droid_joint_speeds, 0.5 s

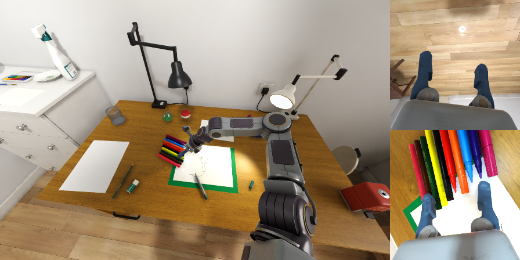R joints 132 77 34 106 39 -3 119, 433 -364 776, 53 24 -81, 4 -97 -26, 72. L joints 156 28 50 108 68 -51 75, 347 178 975, 3 -5 -100, -100 -6 -3, 72. Torso joints 407. Base. Head -60 49. Camera 199 -68 1367, 33 -57 -75, -87 -50 0

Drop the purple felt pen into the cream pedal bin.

[-0.32, -0.45, 0.09, -0.45, -0.27, -0.23, 0.17, 0.00, 0.00, 0.00, 0.00, 0.00, 0.00, 0.00, 0.00, 0.00, 0.000, 0.000, 0.000, 0.000, 0.00, 0.00]
